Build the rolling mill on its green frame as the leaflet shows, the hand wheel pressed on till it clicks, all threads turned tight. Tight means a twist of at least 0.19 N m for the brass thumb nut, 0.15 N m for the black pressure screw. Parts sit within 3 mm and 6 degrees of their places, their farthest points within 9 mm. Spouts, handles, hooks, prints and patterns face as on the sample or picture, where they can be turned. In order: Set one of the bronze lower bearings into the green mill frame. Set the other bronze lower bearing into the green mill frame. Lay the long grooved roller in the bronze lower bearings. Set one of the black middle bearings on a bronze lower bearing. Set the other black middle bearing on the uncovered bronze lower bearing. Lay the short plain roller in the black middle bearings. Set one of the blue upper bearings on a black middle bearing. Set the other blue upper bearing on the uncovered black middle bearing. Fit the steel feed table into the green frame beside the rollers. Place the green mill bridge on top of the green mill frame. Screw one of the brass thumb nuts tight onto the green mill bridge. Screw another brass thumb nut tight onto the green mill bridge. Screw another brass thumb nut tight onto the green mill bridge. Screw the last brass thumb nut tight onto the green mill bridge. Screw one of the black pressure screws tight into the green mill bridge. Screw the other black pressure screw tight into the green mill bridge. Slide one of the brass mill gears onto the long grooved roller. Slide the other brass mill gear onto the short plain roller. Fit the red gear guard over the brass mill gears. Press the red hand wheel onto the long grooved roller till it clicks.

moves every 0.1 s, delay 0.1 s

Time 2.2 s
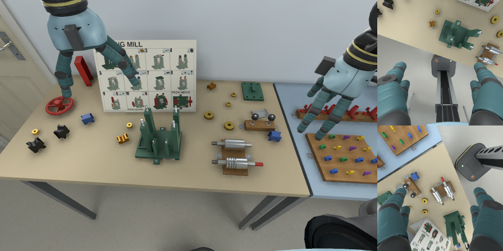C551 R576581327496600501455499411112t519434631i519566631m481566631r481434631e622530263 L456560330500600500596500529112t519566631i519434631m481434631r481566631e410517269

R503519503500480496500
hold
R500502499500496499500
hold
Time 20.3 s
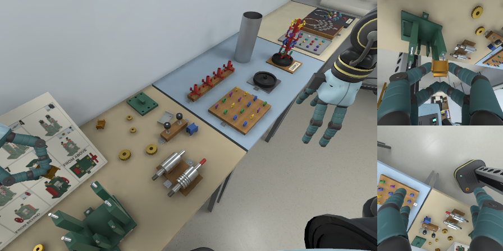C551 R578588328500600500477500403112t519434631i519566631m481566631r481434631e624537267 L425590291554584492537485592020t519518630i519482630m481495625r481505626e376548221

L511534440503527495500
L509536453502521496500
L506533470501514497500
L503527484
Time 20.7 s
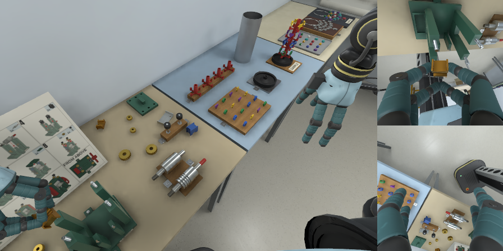C551 R578588328500600500477500403112t519434631i519566631m481566631r481434631e624537267 L429600272553582479561480576020t519518630i519482630m481495625r481505626e376551211

L501517493
hold
L500503498
hold
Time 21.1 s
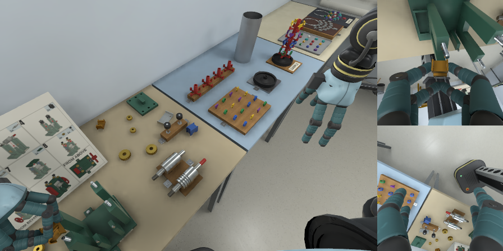C551 R578588328500600500477500403112t519434631i519566631m481566631r481434631e624537267 L430607268553581475566479572020t519518630i519482630m481495625r481505626e377552209

hold
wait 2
L501500500
L501501501500500501500
L501503502500501501500
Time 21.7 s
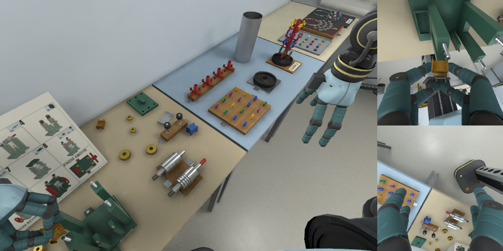C551 R578588328500600500477500403112t519434631i519566631m481566631r481434631e624537267 L430608268553581475566479572020t519518630i519482630m481495625r481505626e376552209

L501504503
L501505503500501501500
L501506502
L502505502498501500500
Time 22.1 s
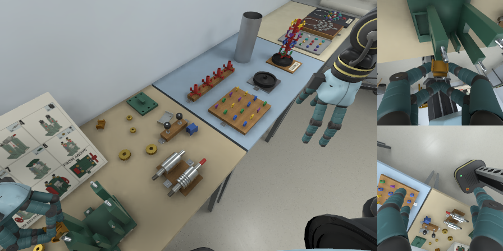C551 R578588328500600500477500403112t519434631i519566631m481566631r481434631e624537267 L430609269552581474567480572020t519518630i519482630m481495625r481505626e376552211

L503504501495501500500
Re500500500 L503502501493501501500e499497518
L502502502492501501500
L501501502492501501500
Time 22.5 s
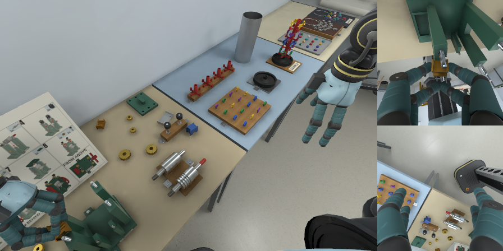C551 R578588328500600500477500403112t519434631i519566631m481566631r481434631e624537267 L431611270552580471568483572020t519518630i519482630m481495625r481505626e376552215

L501502501491501501500
L501502501491500501500t500474488i500541471
L501503501491500501500
L500504501492500501500
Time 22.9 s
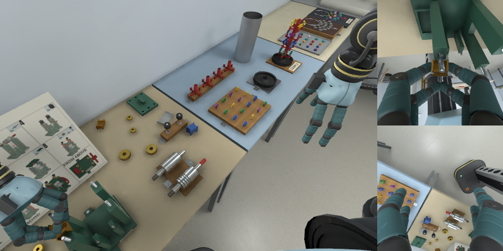C551 R578588328500600500477500403112t519434631i519566631m481566631r481434631e624537267 L431611270551578462568490572020t519518630i519482630m481495625r481505626e376551221

L500505501492500501500
L500504501493500500500
L500504501494500500500
L500503500496500500500
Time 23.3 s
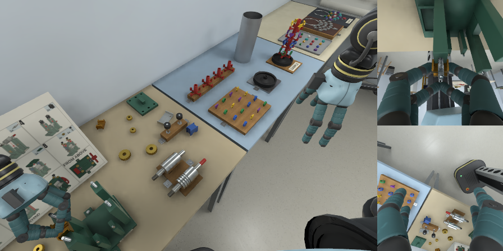C551 R578588328500600500477500403112t519434631i519566631m481566631r481434631e624537267 L431613271550574455568498573020t519518630i519482630m481495625r481505626e376552226

hold
L500500499
hold
hold
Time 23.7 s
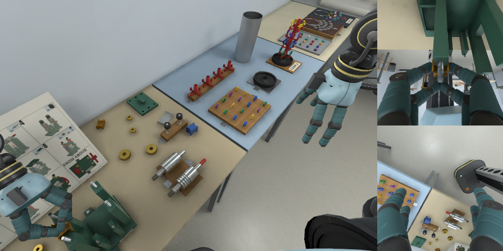C551 R578588328500600500477500403112t519434631i519566631m481566631r481434631e624537267 L431613271550573453569500573020t519518630i519482630m481495625r481505626e376552228

L499503500497500496500
L498508501493500493500
L497515502488500488500
L496521502486500485500
L497527502489500488500
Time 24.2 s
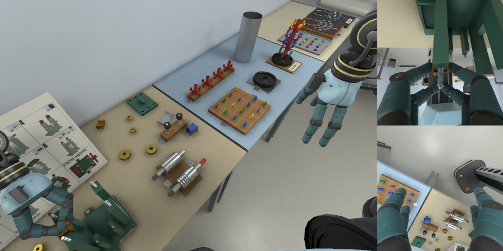C551 R578588328500600500477500403112t519434631i519566631m481566631r481434631e624537267 L430615271554566448569500573020t519518630i519482630m481495625r481505626e377554232

L498532500493500493500
L499535499
L499537499e506511515
L499535499
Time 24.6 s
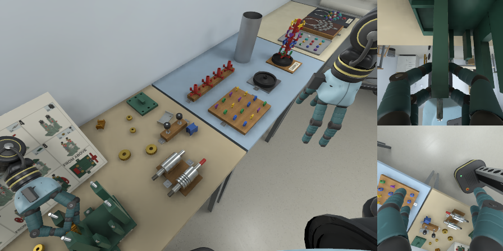C551 R578588328500600500477500403112t519434631i519566631m481566631r481434631e623537267 L430624272561554442569500573020t519518630i519482630m481495625r481505626e378559238

L499531499
L499523499
L500515499t500479492i501533481m500519488r500481488
Lt500493498i500512496m500507497r500493497
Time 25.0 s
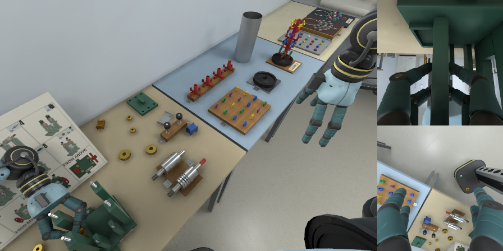C551 R578588328500600500477500403112t519434631i519566631m481566631r481434631e623537267 L430634272561554442569501573020t519518630i519482630m481495625r481505626e380562242

Lt500501500i500499500m500499500r500501500
Lt500503500i500497500m500497500r500503500
Lt500505500i500496500m500495500r500504500
Lt500507500i500493500m500487503r500512503
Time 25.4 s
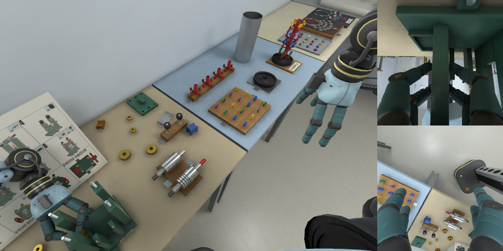C551 R578588328500600500477500403112t519434631i519566631m481566631r481434631e624537267 L430636272561554442569501573025t518521631i519480630m481493626r481508626e381563243

Lt500505500m500485504r500514504
Lt500502500i500497501m500487504r500513504
Lm500491502r500509502
Lm500495501
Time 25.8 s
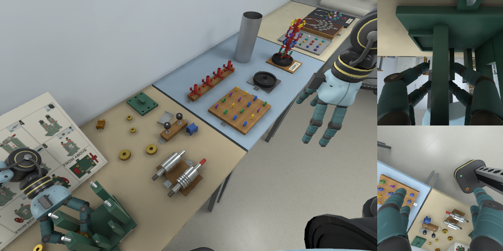C551 R578588328500600500477500403112t519434631i519566631m481566631r481434631e624537267 L430636272561554442569501573037t518527631i519474631m481480630r481520630e381563243

Lm500497501r500503501
Lm500498501
hold
Lr500501500
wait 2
L500489499
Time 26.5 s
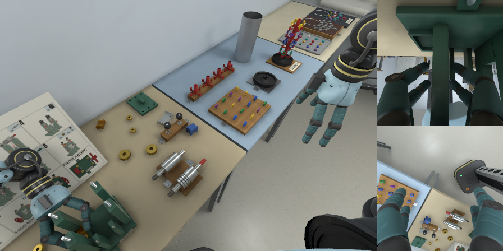C551 R578588328500600500477500403112t519434631i519566631m481566631r481434631e624537267 L430636272561554442569501573036t518526631i519474631m481474631r481526631e381563242

L500476499
L500460498
L500449498
L499441498
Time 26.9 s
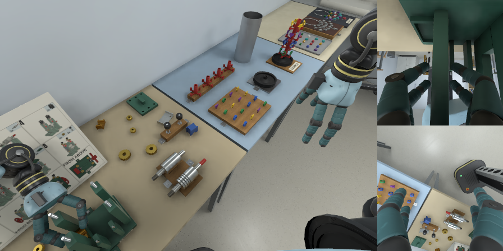C551 R578588328500600500477500403112t519434631i519566631m481566631r481434631e624537267 L430628272561555442569501573036t518526631i519474631m481474631r481526631e379560240

L499438499
L500437499
L500437499e496482488
L500441498e496484490
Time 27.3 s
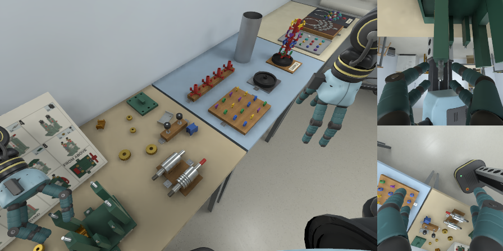C551 R578588328500600500477500403112t519434631i519566631m481566631r481434631e624537267 L430609272561555443568500573036t518526631i519474631m481474631r481526631e377554234

L500447498e499485492
L500463498
hold
L500491499
